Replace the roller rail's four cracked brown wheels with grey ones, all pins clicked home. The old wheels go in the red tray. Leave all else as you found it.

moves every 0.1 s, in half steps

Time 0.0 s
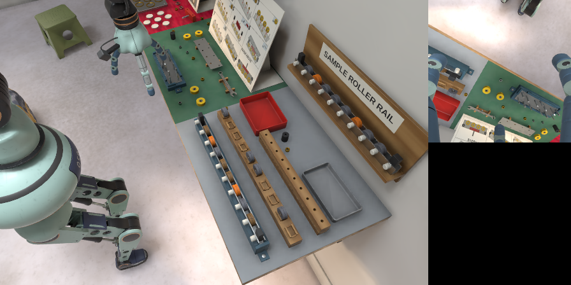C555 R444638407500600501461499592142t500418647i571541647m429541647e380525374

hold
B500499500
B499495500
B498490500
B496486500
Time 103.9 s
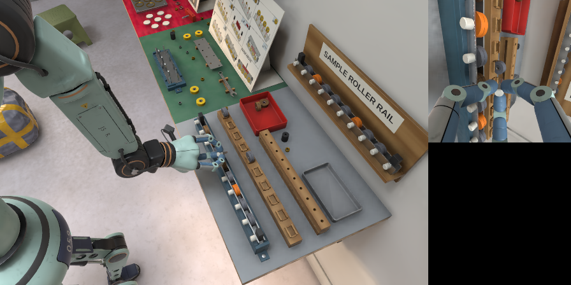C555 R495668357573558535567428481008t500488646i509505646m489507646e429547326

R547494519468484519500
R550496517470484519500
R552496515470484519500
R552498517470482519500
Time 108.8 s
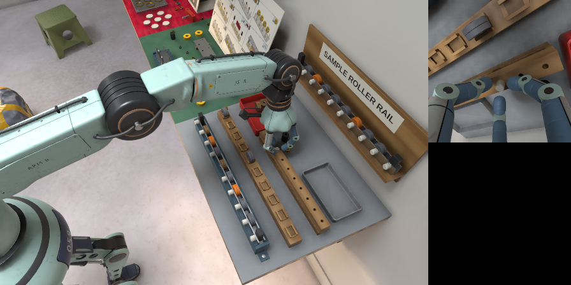C555 R536678370507598483563509577024t500480646i517510647m483510646e455603343

R487458496499512496500
R473460491499522492500i499500500
R463468489500528490500i499500500
R460482487498530489500
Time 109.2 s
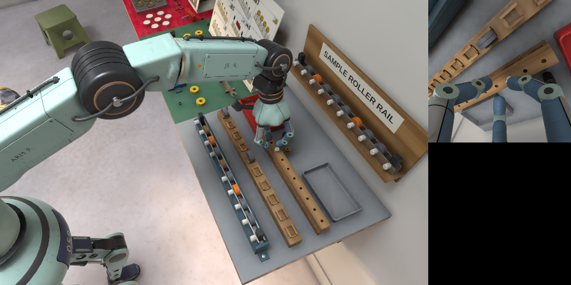C555 R530671368510598481575505565023t500480646i517510647m483510646e451586342

R458492486498532489500
R458496486498532489500
R460496487497532491500
R462498487497532491500
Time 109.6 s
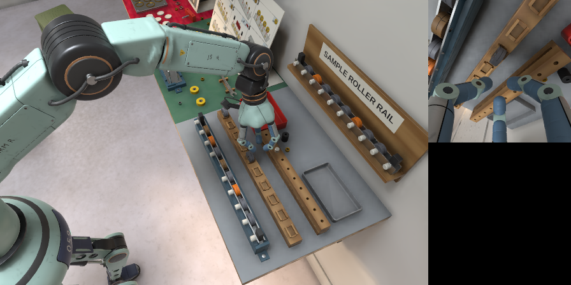C555 R521670364512596477589500545023t500480646i517510647m483510646e445573341

R460500487498532489500
R460498487498532489500
R460498485498532489500
R460498487498532489500
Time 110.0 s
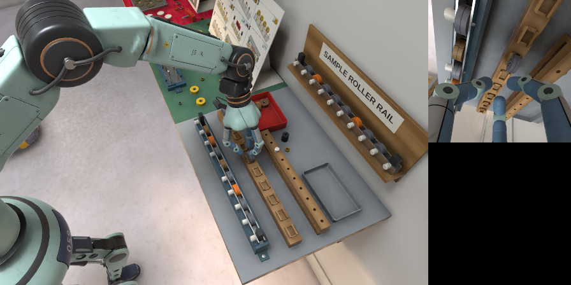C555 R512670361514595472597492522023t500480646i517510647m483510646e440566341

R460500487498532489500
R460500487498532489500
R458502486498532489500
R458504486497530491500
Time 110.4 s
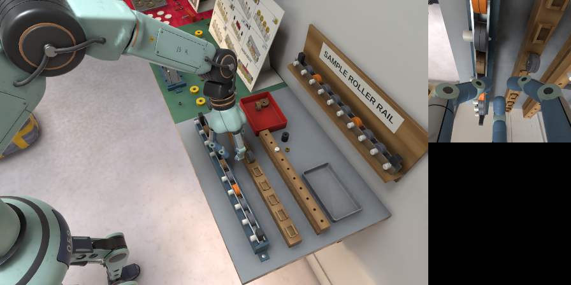C555 R503670358515593467599484499023t500480646i517510647m483510646e436560340

R460508487499524494500
R466512488499516496500
R479508492
R494502497500502500500
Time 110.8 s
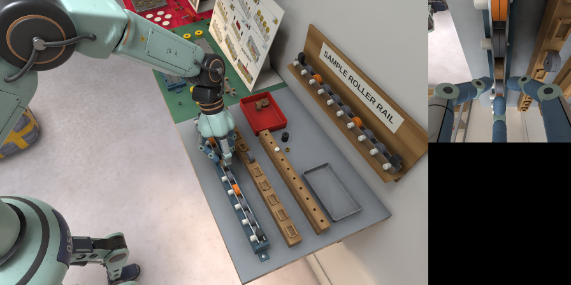C555 R497671356514593465598481489023t500480646i517510647m483510646e433557340

hold
hold
R500508498i499499500m501500500
R500516498t500504499i494496498m505497498
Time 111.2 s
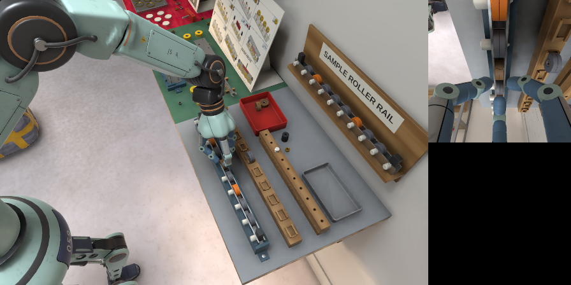C555 R497673355514593465598481489023t500480646i516510647m483510646e434557340

R502518498t500500501i499499500m501500500
R502516500i501500500
R500514500t500499501m498501501
R500512500
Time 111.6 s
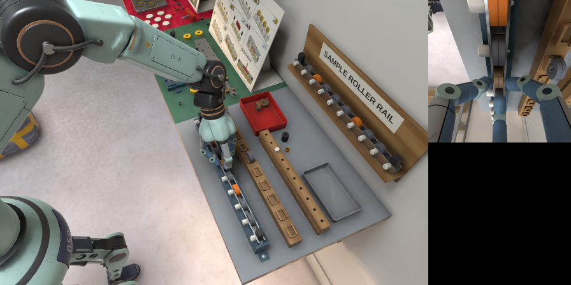C555 R498676355513593465598482489021t500481647i516509646m484509646e435559341

hold
R500502500
Rt500501499i496498500m504498500
hold
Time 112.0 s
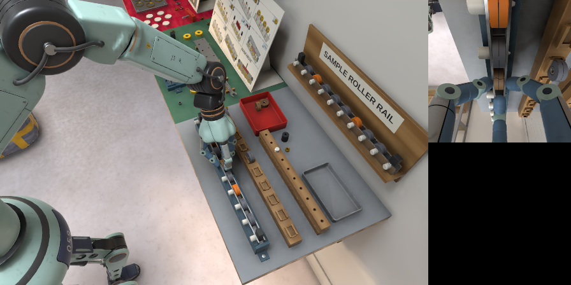C555 R498677355514593465598482489019t500481647i515509647m485509646e435560341

Rt500501500i496498500m504498500
Ri500500499m504498500
Rt500499500i501500500m504498500
Rt500503498i496497498m503498498
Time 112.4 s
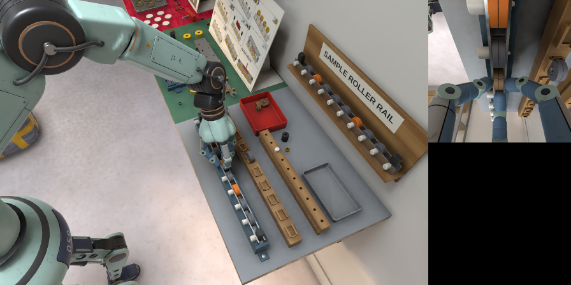C555 R498676355514593465598482489015t500481647i514508646m490506646e435560341

R500500500i495497498
R500496500t500504499
R500490500
R500484500i497497499
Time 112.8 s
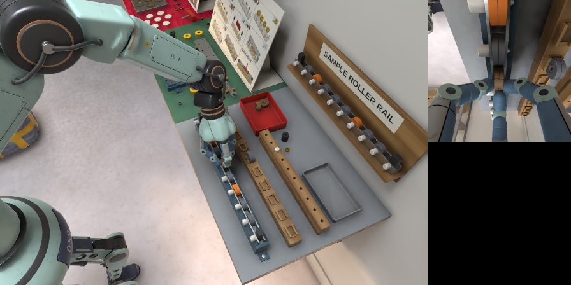C555 R498675355514593465598481489011t500484646i511507646m491505644e435559341

R500478500
R500474500
R500470500m501499500
R500468500
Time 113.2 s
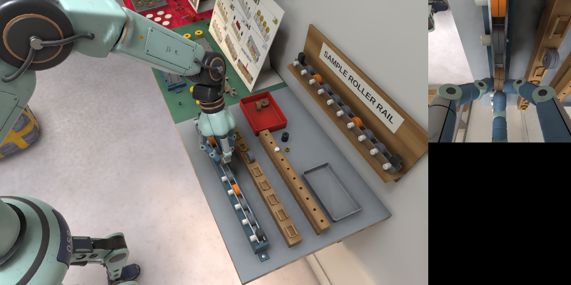C555 R498669355514593465598481489010t500484646i511507646m491505644e433556340

R500472500
R500482500
hold
hold
hold
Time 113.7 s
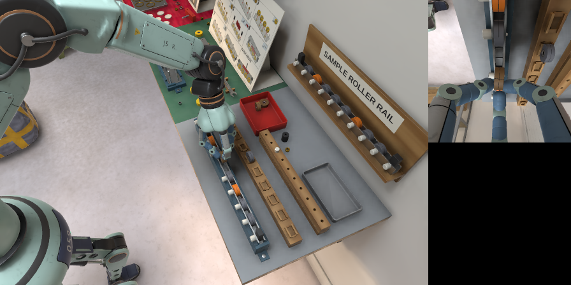C555 R498666355514593465598481489010t500484646i511507646m492504644e432554339

R509502516504500499500
R523502533509500497500
R534502549513498496500
R540500558517498495500
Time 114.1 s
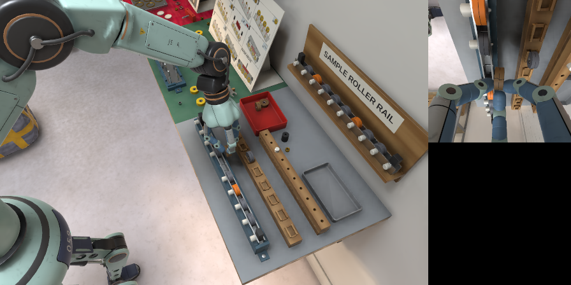C555 R502666362515594471597481488009t500484646i511507646m492504644e433557340

R545502565519498493500
R550502572520496491500
R551502576522496492500
R553502577522496492500t500503499i498497499
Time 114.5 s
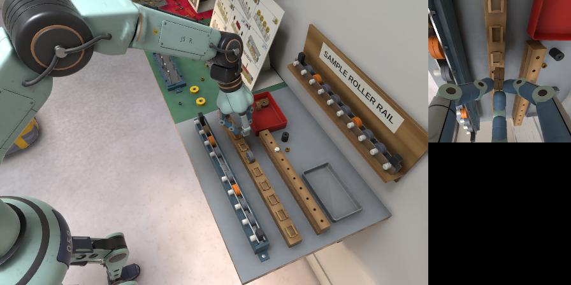C555 R513667378520597485597478487009t500484646i511507646m492504644e437564344

R554502575521496494500t500504499i498496499m501500500
R552504574521498494500t500504498i497496498m502499499
R554504575522498492500t500504498
R552506572522496492500t500504498
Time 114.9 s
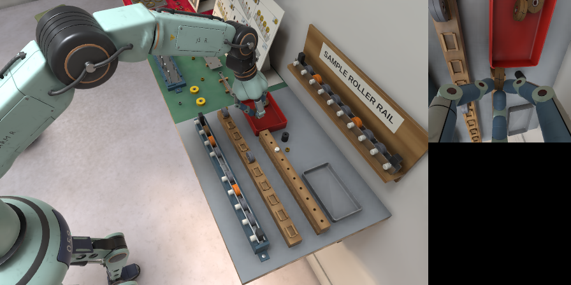C555 R524667395525597500596475485008t500484646i510507646m493504644e442575348

R548512570519496493500i496495498
R544520563515498495500
R536528549
R526530535505500497500
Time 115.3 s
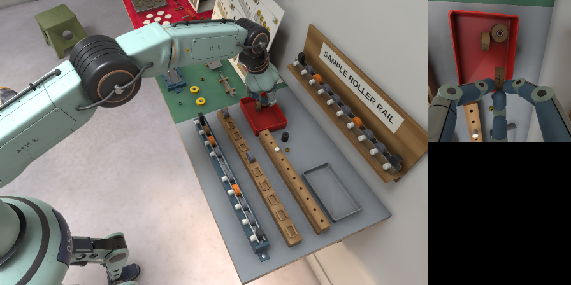C555 R534671408528596510595474484008t500484646i510507646m494504644e447593353

R513520519
Ri498496498m500500501
Rt500503499m499500501
hold
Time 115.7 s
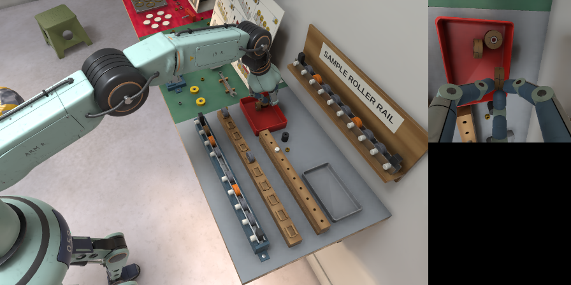C555 R535674411529595511595473483008t500484646i510507646m493504644e447599354

R502504500
R502518500
R500536500
R500546500
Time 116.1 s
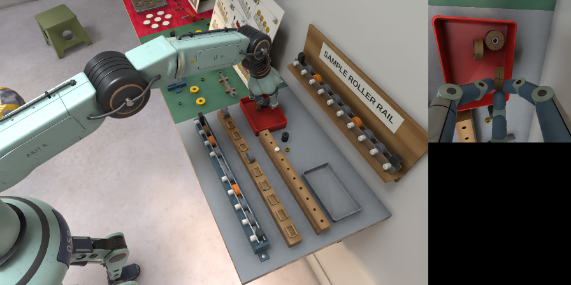C555 R536678411529595511595473483008t500484646i510507646m493504645e448601354

R500546500
R500540500
R500528500t500503499i499497499
R500514500t500501500i500499500
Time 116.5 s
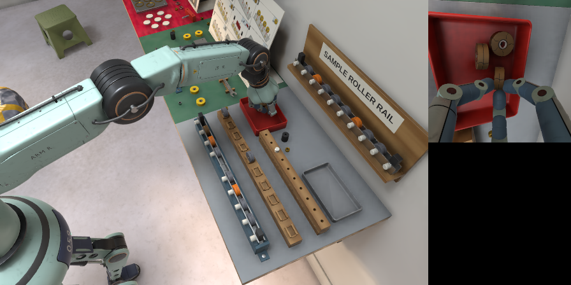C555 R535686411529595511595473483008t500484646i510507646m493504645e448606355

Rt500499500i501501500m499501500
Rt500496500i503501500m497502500
Rt500495500i504502500m496502500
hold
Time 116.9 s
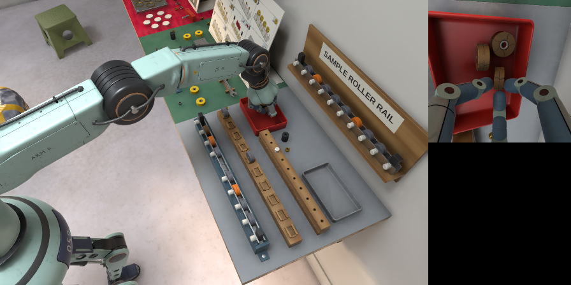C555 R536687411529595511595473483014t500481646i513508646m491505644e448606355

Rt500499500i504502500m494504501
R500500500t500501500m494504501
Rm495503502
Rm497502501
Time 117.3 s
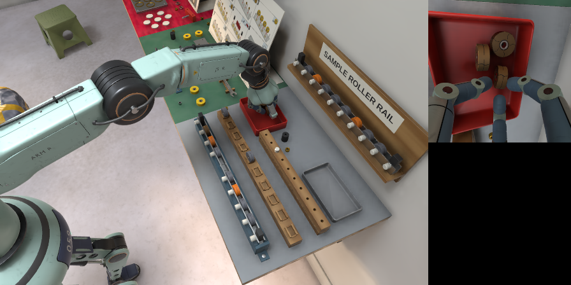C555 R536687411529595511595473483022t500480646i516510646m485509646e448606355

Ri501500500m498501501
hold
hold
R500478500
R500452498
